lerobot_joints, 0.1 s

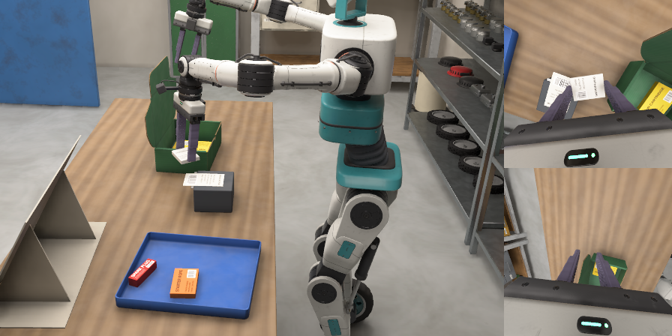R joints 98 27 -79 59 -93 91 -62, 647 -201 264, 24 11 -97, -97 -5 -24, 40. L joints 103 45 -108 95 -88 80 -94, 514 261 131, 8 7 -99, 62 -79 0, 78. Torso joints 386. Base. Camera 58 1769 868, 15 -88 -45, -98 -18 2
{"right_j1.pos": 97.6, "right_j2.pos": 27.4, "right_j3.pos": -79.1, "right_j4.pos": 59.2, "right_j5.pos": -93.3, "right_j6.pos": 90.8, "right_j7.pos": -61.7, "right_grip.pos": 32, "left_j1.pos": 102.8, "left_j2.pos": 45.2, "left_j3.pos": -108.2, "left_j4.pos": 94.7, "left_j5.pos": -87.9, "left_j6.pos": 80.2, "left_j7.pos": -93.7, "left_grip.pos": 61, "t1.pos": 386.2, "forward.pos": 0.0, "left.pos": 0.0, "turn_left.pos": 0.0}

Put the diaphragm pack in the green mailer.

{"right_j1.pos": 97.6, "right_j2.pos": 27.5, "right_j3.pos": -79.0, "right_j4.pos": 59.2, "right_j5.pos": -93.3, "right_j6.pos": 90.8, "right_j7.pos": -61.7, "right_grip.pos": 32, "left_j1.pos": 101.9, "left_j2.pos": 38.3, "left_j3.pos": -107.0, "left_j4.pos": 92.5, "left_j5.pos": -87.4, "left_j6.pos": 79.1, "left_j7.pos": -95.2, "left_grip.pos": 56, "t1.pos": 386.4, "forward.pos": 0.0, "left.pos": -0.1, "turn_left.pos": 0.0}
